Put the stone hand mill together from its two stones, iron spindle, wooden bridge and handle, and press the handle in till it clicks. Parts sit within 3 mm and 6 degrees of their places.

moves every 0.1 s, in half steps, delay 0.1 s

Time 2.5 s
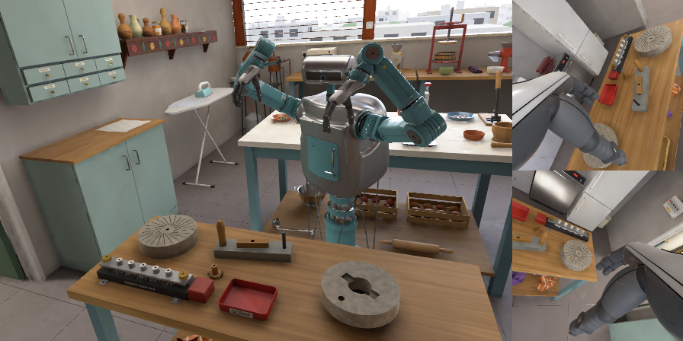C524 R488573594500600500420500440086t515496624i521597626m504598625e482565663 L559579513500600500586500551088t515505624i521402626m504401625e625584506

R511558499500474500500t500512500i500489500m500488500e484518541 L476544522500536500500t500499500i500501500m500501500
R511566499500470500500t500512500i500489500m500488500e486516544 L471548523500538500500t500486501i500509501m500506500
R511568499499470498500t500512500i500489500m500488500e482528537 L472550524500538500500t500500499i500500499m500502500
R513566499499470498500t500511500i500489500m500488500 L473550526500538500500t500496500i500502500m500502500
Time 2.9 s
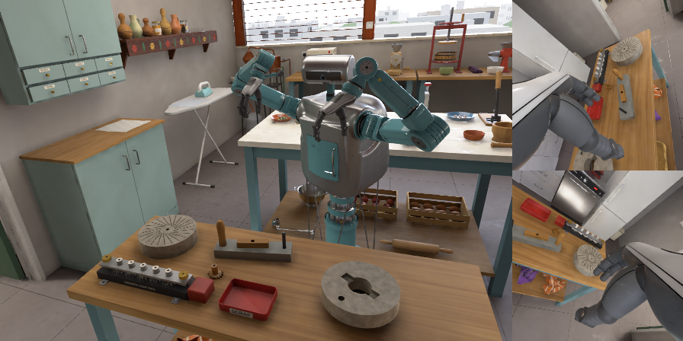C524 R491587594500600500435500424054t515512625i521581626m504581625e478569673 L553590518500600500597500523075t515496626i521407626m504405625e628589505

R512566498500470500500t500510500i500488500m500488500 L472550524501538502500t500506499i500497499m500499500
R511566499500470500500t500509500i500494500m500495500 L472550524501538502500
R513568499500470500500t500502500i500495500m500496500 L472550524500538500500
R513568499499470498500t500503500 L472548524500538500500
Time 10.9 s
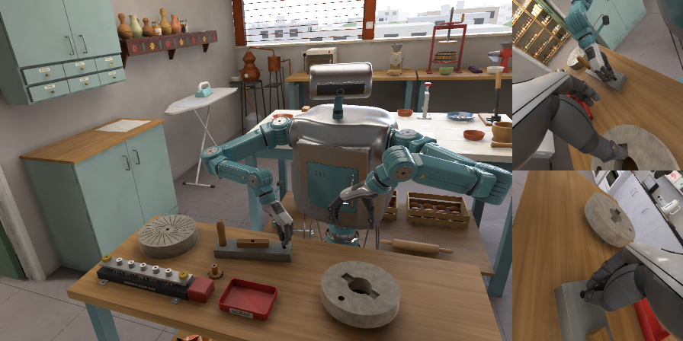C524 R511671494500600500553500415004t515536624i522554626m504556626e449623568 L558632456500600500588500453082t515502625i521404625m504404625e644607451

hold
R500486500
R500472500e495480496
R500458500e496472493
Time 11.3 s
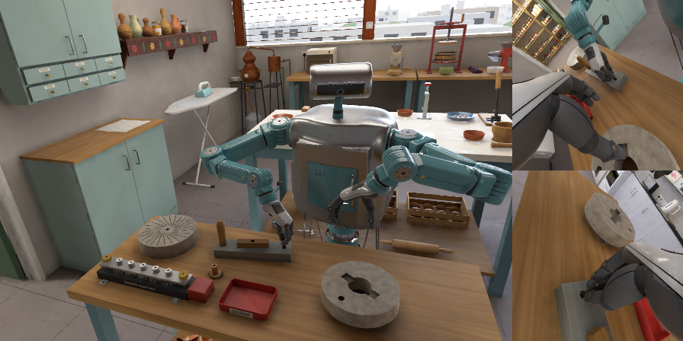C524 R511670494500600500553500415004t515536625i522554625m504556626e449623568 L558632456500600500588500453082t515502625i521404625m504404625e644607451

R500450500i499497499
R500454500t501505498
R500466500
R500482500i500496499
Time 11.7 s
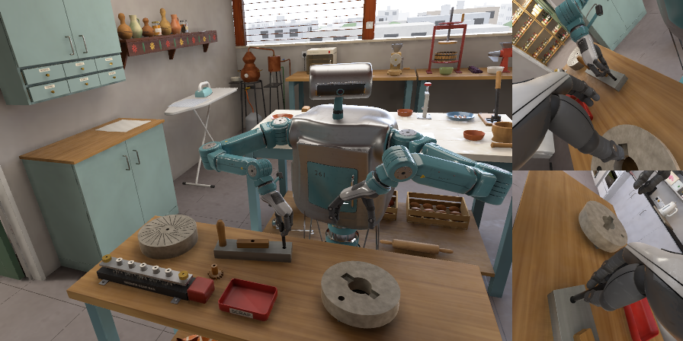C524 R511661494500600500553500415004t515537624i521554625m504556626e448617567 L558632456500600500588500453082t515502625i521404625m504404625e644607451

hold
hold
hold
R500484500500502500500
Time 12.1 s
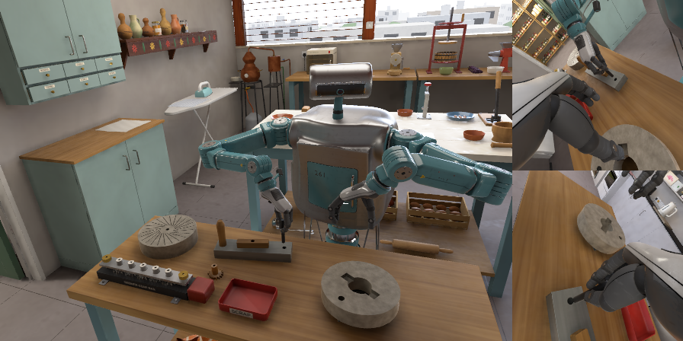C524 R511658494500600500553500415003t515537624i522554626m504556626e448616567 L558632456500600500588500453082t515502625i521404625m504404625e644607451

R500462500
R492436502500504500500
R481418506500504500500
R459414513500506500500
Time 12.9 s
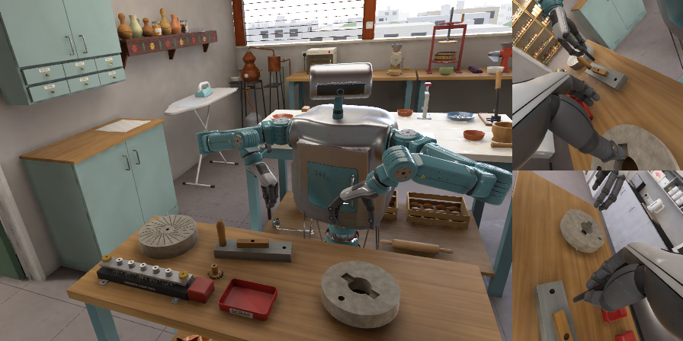C524 R498635498500600500547500412003t515537624i522554626m504556626e445606575 L558632456500600500588500453082t515502625i521404625m504404625e644607451

R394496531m501497498
R394500531500504500500
R395500533499506503500
R395500533499506503500
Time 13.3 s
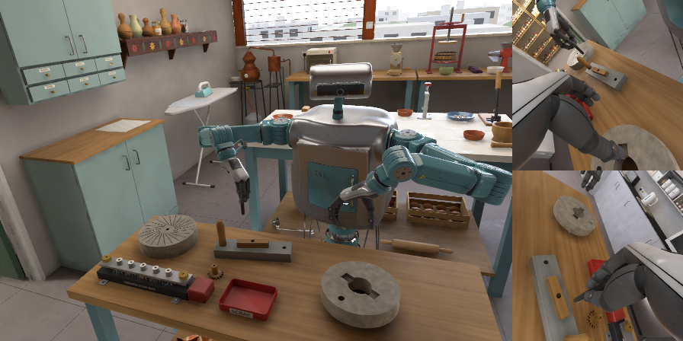C524 R473633506500600499544499410003t515536624i522554625m504556625e444605595 L558632456500600500588500453082t515502625i521404625m504404625e644607451

R395500533500506500500
R395500533500506500500
R395500533501506502500
R395500533501506502500e503494519
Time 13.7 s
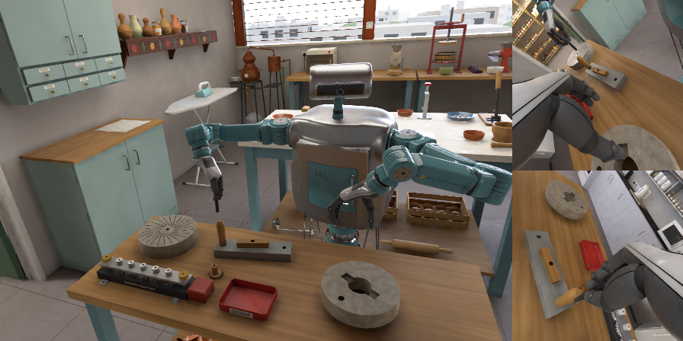C524 R450634513499600498540499408003t515536624i522554625m505556625e445606603 L558632456500600500588500453082t515502625i521404625m504404625e644607451

R394500531501506502500e502492508
R394498531
R397502532500504500500
R397510532500506500500
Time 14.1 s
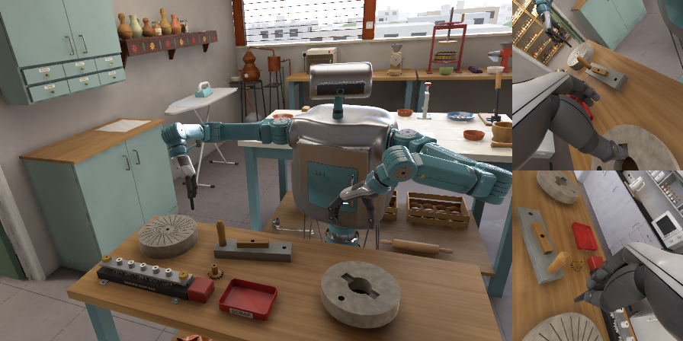C524 R430633519499600498537499407003t515536624i522554625m505556625e445605603 L558632456500600500588500453082t515502625i521404625m504404625e644607451

R400520530501508502500
R413546525499508503500
R429568521499508503500
R455582513501506502500
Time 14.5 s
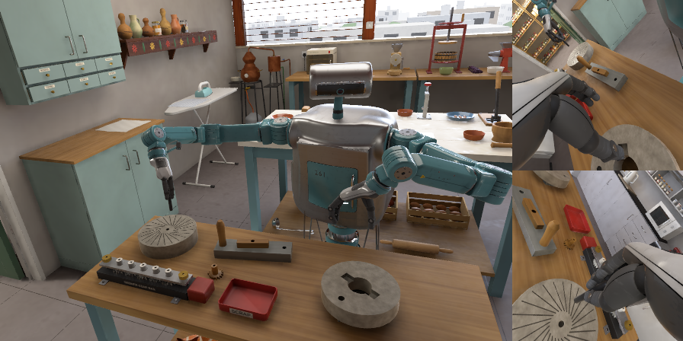C524 R408641526499600498532498405003t515536624i522554625m505556625e444608598 L558632456500600500588500453082t515502625i521404625m504404625e644607451

R479578507501504502500
R494560501
R499540498
R501520497
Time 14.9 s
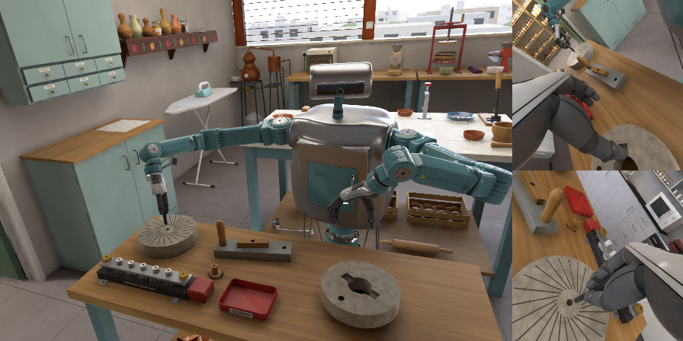C524 R403654527499600498530498404003t515536624i522554625m505556625e445611598 L558632456500600500588500453082t515502625i521404625m504404625e644607451

hold
hold
R501498502500502500500
hold
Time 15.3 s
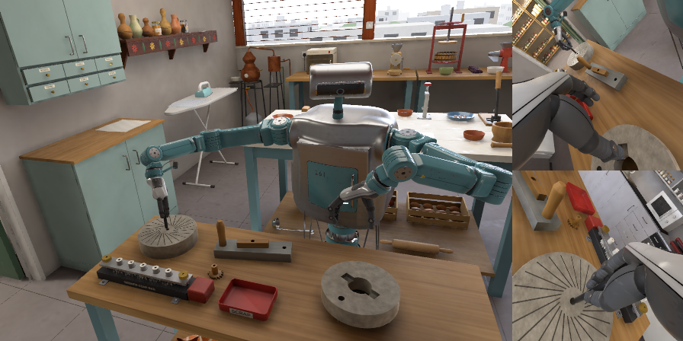C524 R403657527499600498529498404003t515536624i522554625m505556625e445612598 L558632456500600500588500453082t515502625i521404625m504404625e644607451

hold
R501502502
R501506502
R501510502
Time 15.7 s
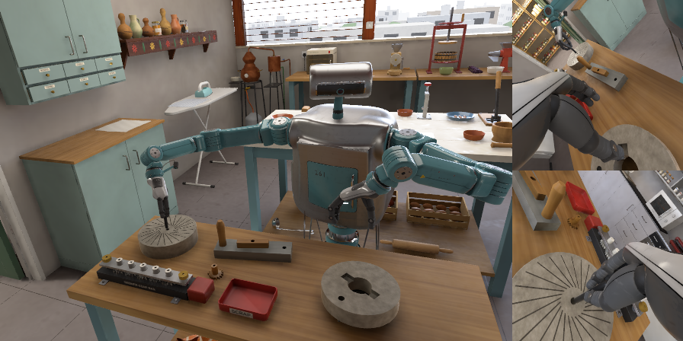C524 R403657527499600498529498404003t515536624i522554625m505556625e445612599 L558632456500600500588500453082t515502625i521404625m504404625e644607451

R501514502e499496503
R500514500
R500510500
R500506500
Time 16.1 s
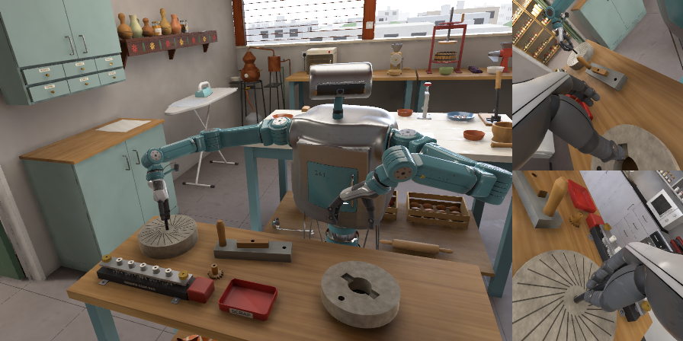C524 R403660527499600498529498404003t515536624i522554625m505556625e445612599 L558632456500600500588500453082t515502625i521404625m504404625e644607451

hold
hold
hold
R500508500
R499516498501500497500
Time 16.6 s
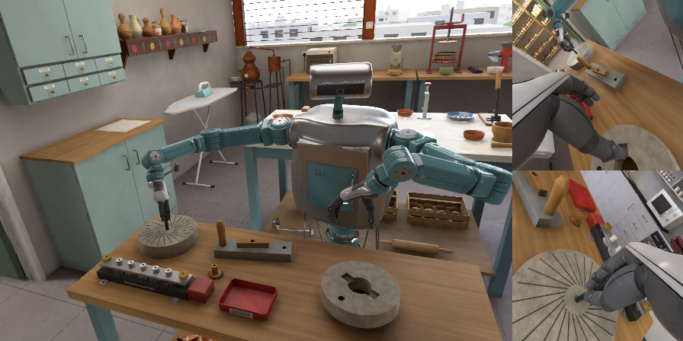C524 R403660527499600498529498404003t515536624i522554625m505556625e445612599 L558632456500600500588500453082t515502625i521404625m504404625e644607451

R497522499
R497524499503500496500
R499524498503500496500
R499520498501500497500t502505499m500498499
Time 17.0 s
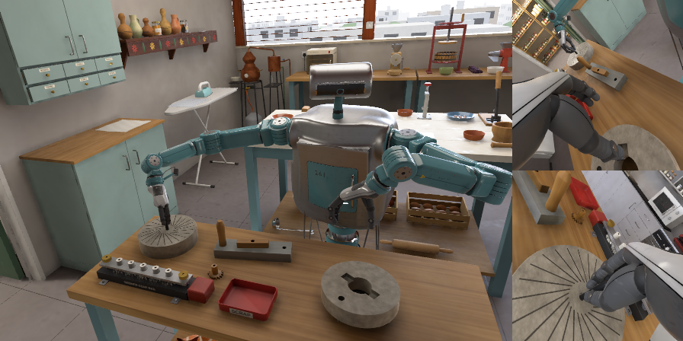C524 R403666527501600499529499404003t515536624i522554625m505556625e445614596 L558632456500600500588500453082t515502625i521404625m504404625e644607451

hold
hold
R500500500
hold
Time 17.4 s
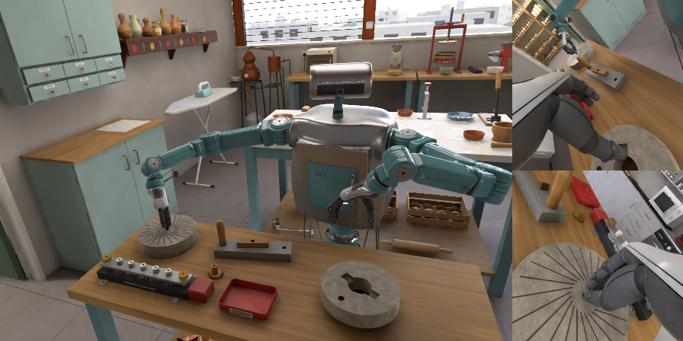C524 R403667527502600499529499404003t517536624i522554626m504556625e445615596 L558632456500600500588500453082t515502625i521404625m504404625e644607451

Rt500504499i499497499
Rt500501500i500499500m500499500
Rt500499500i500501500m500501500
Rt500499500i500501500m500502500
Rt500498500i500502500m500502500
Rt500498500i500503500m500503500
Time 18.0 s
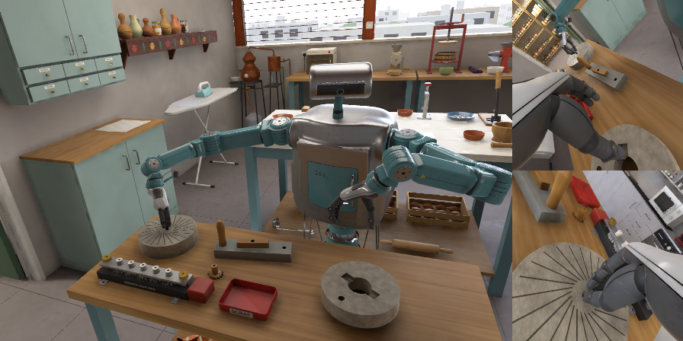C524 R403667527502600499529499404006t516535625i522555626m504558625e445615596 L558632456500600500588500453082t515502625i521404625m504404625e644607451

Rt500495500i500507500m500505500
Rt500494500i500510500m500507500
Rt499495500
hold
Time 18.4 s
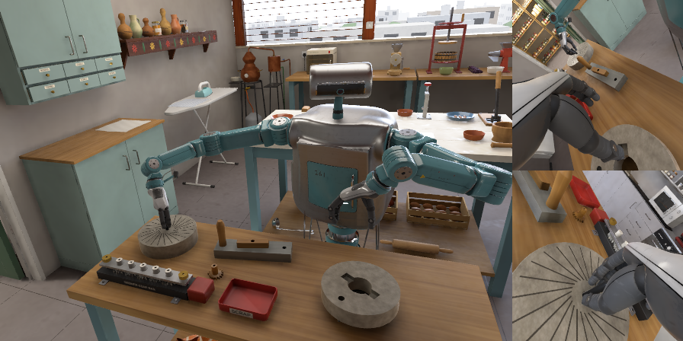C524 R403667527502600499529499404019t516530625i522563626m504564625e445615596 L558632456500600500588500453082t515502625i521404625m504404625e644607451

hold
hold
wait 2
R500484500 L503506494500502500500
R500466500 L506512483501504502500
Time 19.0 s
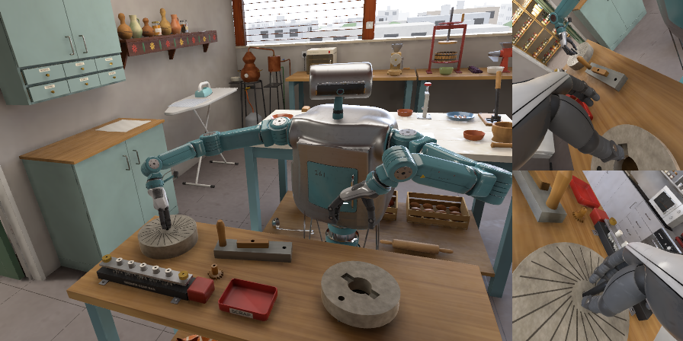C524 R403666527502600499529499404023t515528625i522566626m504566625e445615596 L558633455500600500588500452082t515502625i521404625m504404625e644607451

R500450500 L511518471502506504500
R500442500t500498500i500501500m500502500 L515524460502508504500
R504434498499498498500t500493500i500507500m500508500 L520532450505512504500
R512432493499496498500t500487500i500512500m500513500 L523538442506514506500
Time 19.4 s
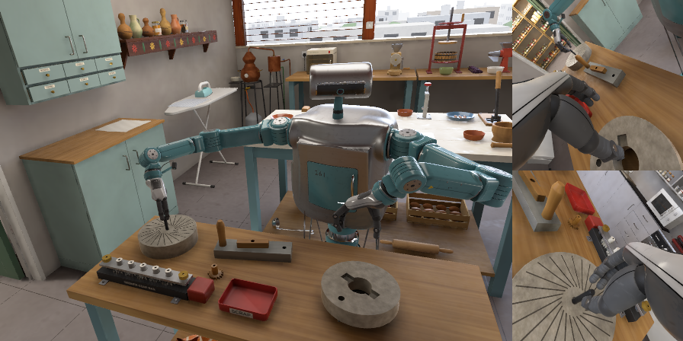C524 R403656527502600499529499404025t515527625i522567626m504567625e444612596 L561637449498600502585503448082t515502625i521404625m504404625e646609452

R539440476499492498500t500484500i499516500m500516500 L525542438504514507500
R568456462499492498500t500482500i499517500m500517500 L524542436503514505500
R586476453497492499500t500482500i500518500m500517500e501490518 L524540436503514505500
R593492449496492497500 L523542437503514505500
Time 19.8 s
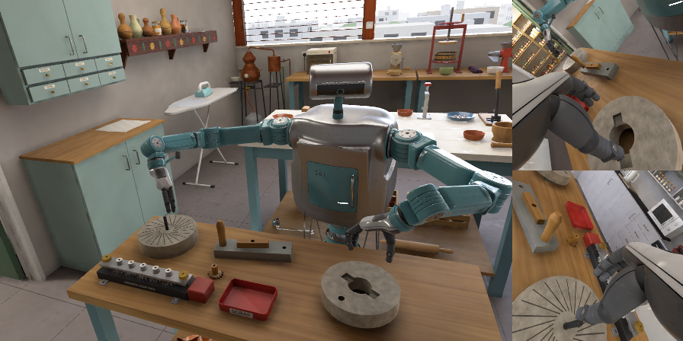C524 R413645521503600498534497406064t515508625i521587626m504587625e444609597 L566646436493600506579509439082t515502625i521404625m504404625e645613452

R595500448496492497500 L523546442503514505500
R596502447496492497500 L519548448503514505500
R596500447496492497500 L513550465503514505500
R596500447498490496500 L506548483502512504500
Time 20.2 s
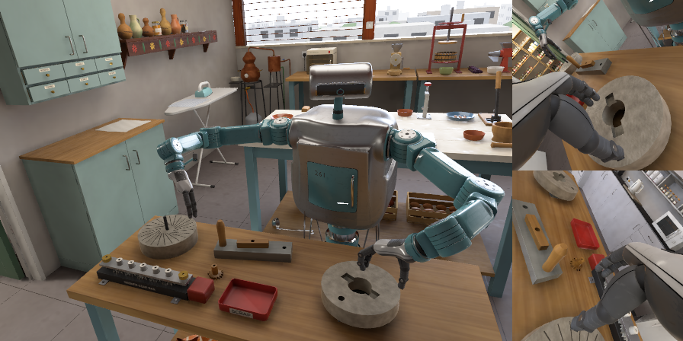C524 R434644510503600496539495408082t515498625i521596626m504595625e444609599 L570655424489599510572515432082t515502625i521404625m504404625e639617451

R595502448499490498500 L503538494
R594500446497492499500e499500464 L501526497e497502499
R596500447496492497500 L499512498
R596500447496492497500
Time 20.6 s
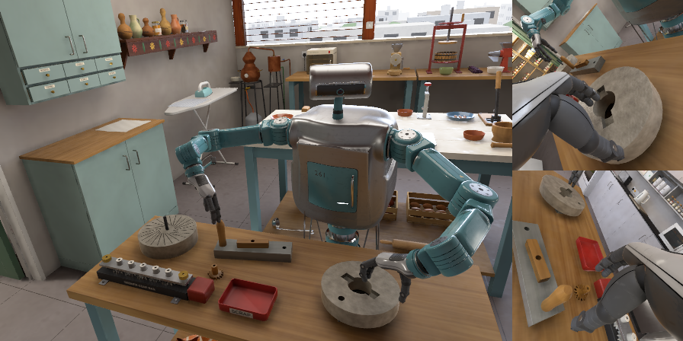C524 R454644499504600495545494411082t515498625i521596626m504595625e444610592 L571663423489599511569516429082t515502625i521404625m504404625e636620451

R595502448497492499500
R594500446497492499500
R595498448497492499500e507498434
R596500447497492499500
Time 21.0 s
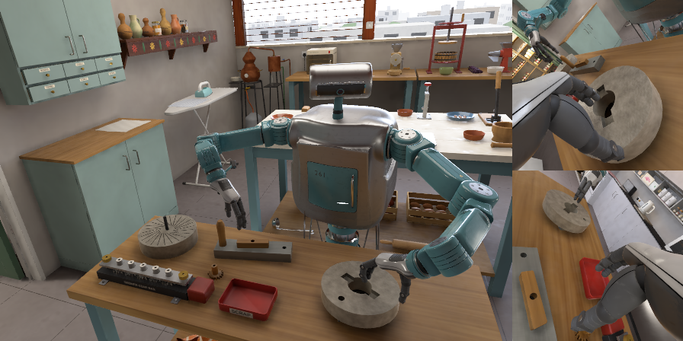C524 R477644486506600494550492414082t515498625i521596626m504595625e445611577 L571663423489599511569516429082t515502625i521404625m504404625e636620451

R595500448497492499500
R596500447496492497500
R595500448496492497500
R595500448497492499500e531496424
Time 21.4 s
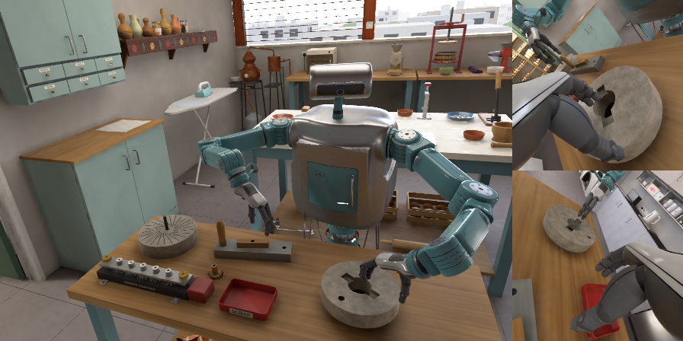C524 R498644475507599493555490417082t515498625i521596626m504595625e449612561 L571663423489599511569515429082t515502625i521404625m504404625e636620451

R594500446497492499500e537494422
R595498445497492499500e543496424
R595500448496492497500e548500426
R595500448495492498500
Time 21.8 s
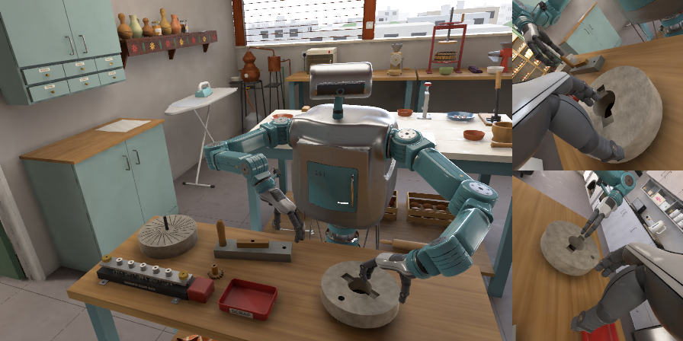C524 R516644465508599492560489421082t515498625i521596626m504595625e456611548 L571663423489599511569516429082t515502625i521404625m504404625e636620451

R595500448496494500500
R595502448497494499500
R591518450497492499500
R582540455496490497500
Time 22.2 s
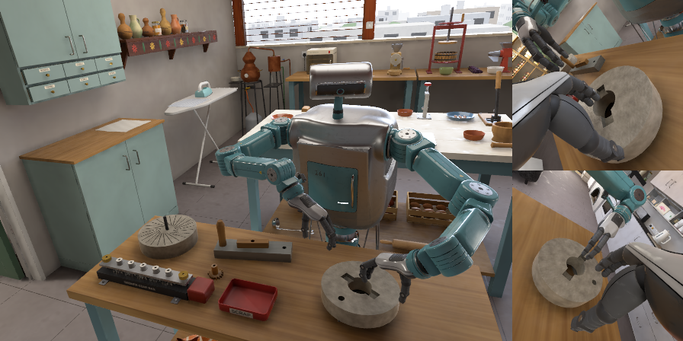C524 R536645454509599491564487424082t515498625i521596626m504595625e469611533 L571663423489599511569516429082t515502625i521404625m504404625e636620451

R558564468495490498500e547532470
R532578483495492498500
R511566492
R501546497
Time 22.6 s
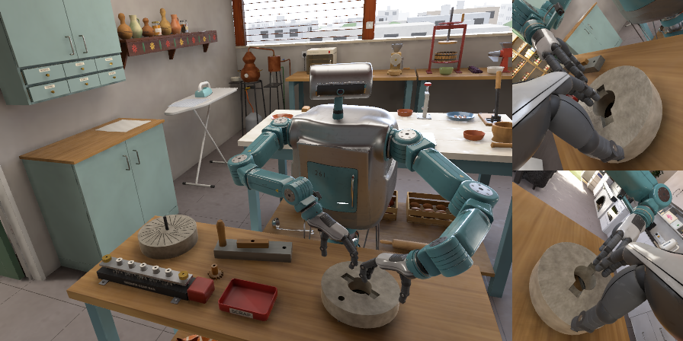C524 R547660448511599489568484429082t515498625i521596626m504595625e480619526 L571663423489599511569516429082t515502625i521404625m504404625e636620451

R500524500500498500500
hold
hold
hold
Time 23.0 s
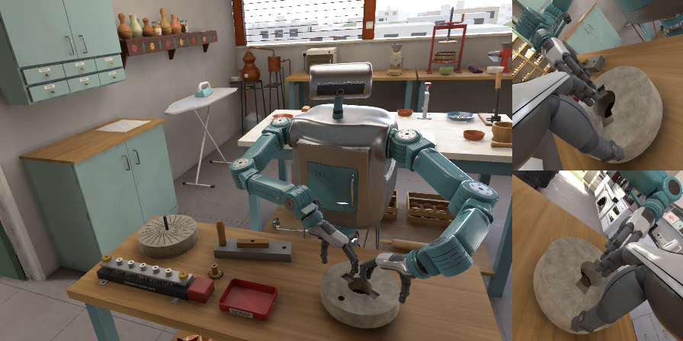C524 R547663448511599489569484429082t515498625i521596626m504595625e481621526 L571663423489599511569516429082t515502625i521404625m504404625e636620451

R498510501 L500512500502500499500
R499522503 L500524500
R501532502 L500534500
R500536500 L500536500
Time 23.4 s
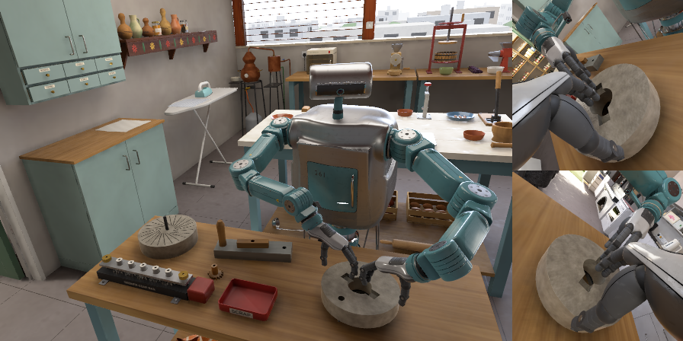C524 R547667448511599489569484429082t515498625i521596626m504595625e481623526 L571667423489599512569516429082t515502625i521404625m504404625e635622451

R500538500 L500538500
R500536500 L500536500
R500532500 L500532500
R500526500 L500526500
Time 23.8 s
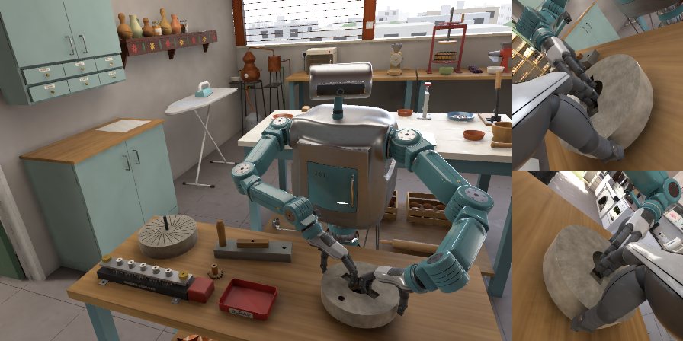C524 R547674448511599489569484429082t515498625i521596626m504595625e482627527 L571675423489599512569516429082t515502625i521404625m504404625e634625451

R500516500 L500516500
hold
hold
Rt500501500i500499500m500497500 Lt500498500i500502500m500503500
Rt500507500i500494500m500492500 Lt500493500i500508500m500508500
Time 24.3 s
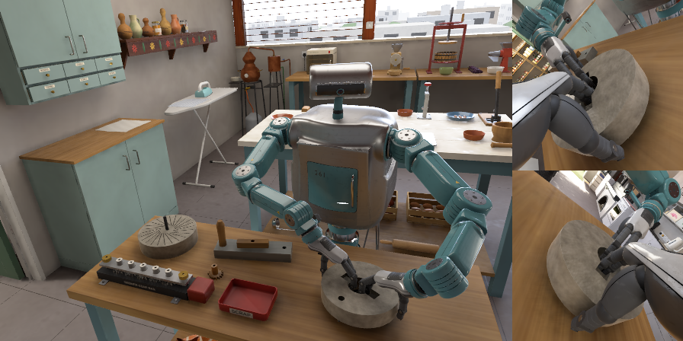C524 R547676448511599489569484429082t515498625i521596626m504595625e482628527 L571677423489599512569516429082t515502625i521405625m504404625e634626452

Rt500510500i500490500m500488500 Lt500489500i500512500m500512500
Rt500510500i500490500m500498500 Lt500490500i500499500m500510500
Rt500503500i500499500m500499500 Lt500490501i500505501m500502500
Rt500516500i499492500m500494499 Lt501477499i500514500m500506499
Rt501529498i499483500m500489499 Lt502466497i499524499m500510499
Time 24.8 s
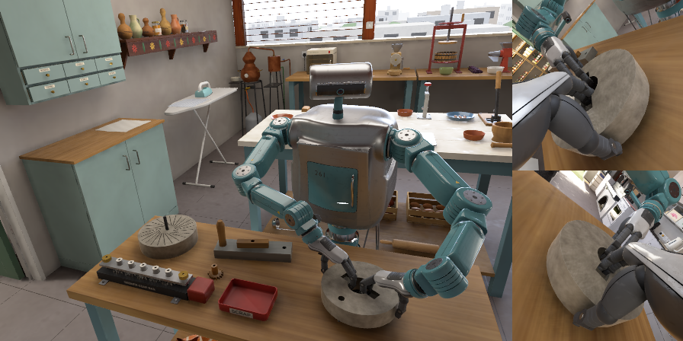C524 R547676448511599489569484429070t515505625i521590626m504591625e482628527 L571677423489599511569516429070t515495625i521411626m504410625e634626452

Rt502534496i499479499m500487498 Lt502467496i499522499m500511499
R500500500t502534495i500478498m500485498 Lt502465495i500523498m500513498
Li500522498
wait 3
R500488500 L502488499
R500474500e492482498 L502474499
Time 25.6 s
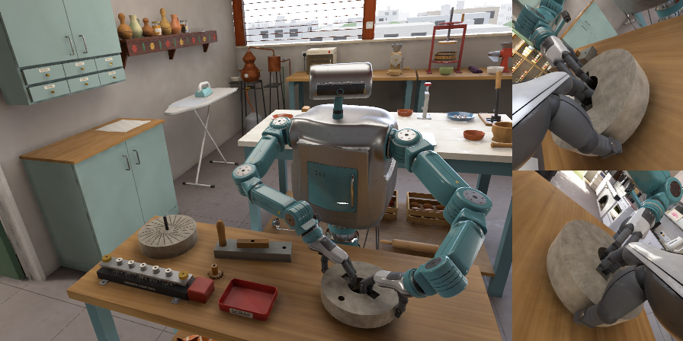C524 R547676448511599490569485429068t516506625i521589625m505590625e482628527 L571677423490599511569515429068t516495625i520412625m504411625e634625452

R500456500497502499500e489472497 L500456500
R501438502 L501438502
R499436503 L501434502
R499438503 L502438499
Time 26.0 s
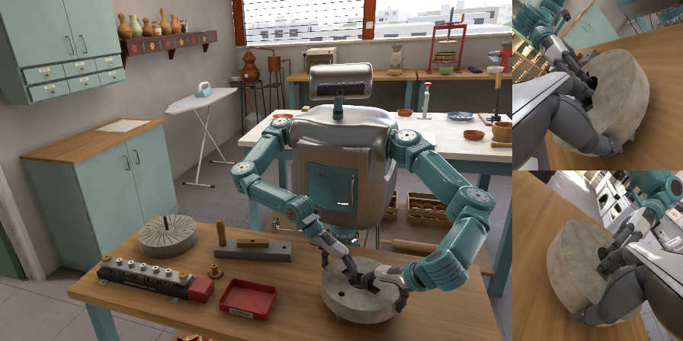C524 R547670448510599490569486429068t516506625i521589626m505590625e481625526 L571671423491599511569515429068t516495625i520412625m504411625e635624451

R498456501 L502454499
hold
R499482503
hold
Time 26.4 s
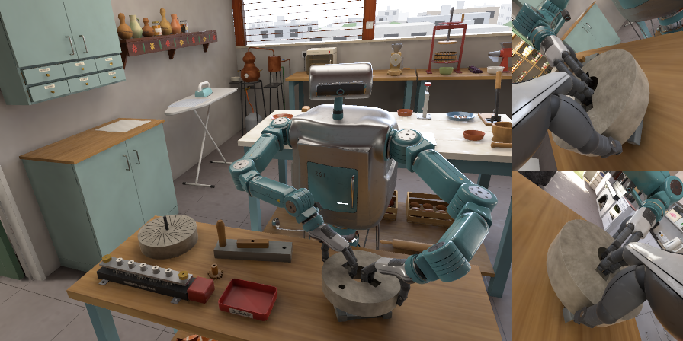C524 R547666448510599490569486429068t516506625i521589625m505590625e481622526 L571666423491599511569514429068t516495625i520412625m504411625e635622451

R498480501 L500478500
R498470501 L500468500
R498456501496498497500 L500454500
R496436502 L501436502500498504500e507476496
R491422505497498499500 L497420506500496504500e512470498
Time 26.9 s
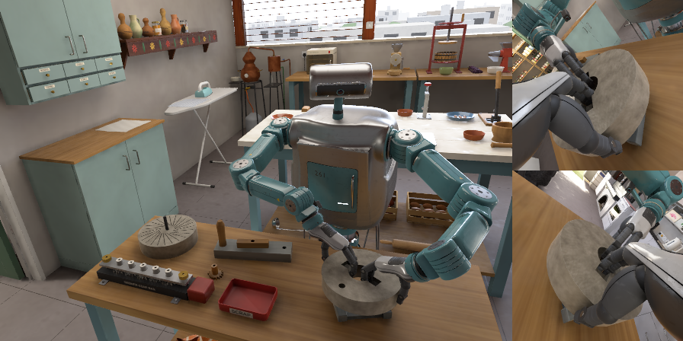C524 R547663448510599490569485430068t516506625i521589625m505590625e480620526 L571663423491599511569514429068t516495625i520412625m504411625e636620451

R480408509497496499500 L486406512502494504500e504468495
R465402515496494497500 L474402519502494504500e497468495
R446410523496494497500 L455408527500494504500e490472494
R433424532496494497500 L442422536500494504500e483478494
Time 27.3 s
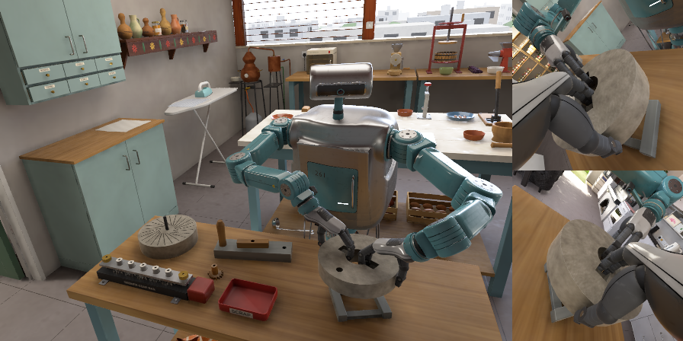C524 R543650449510599490571486432068t516506625i521589625m505590625e477614527 L568650425490599511572515432068t516495625i520412625m504411625e637615450

R423442538497494499500 L430442543500494504500e474486494
R415458540497494499500 L422458545500494504500e468492495
R413470541496494497500 L420470546502494504500e460494494
R412478544496496497500 L420476546502494504500e459498495
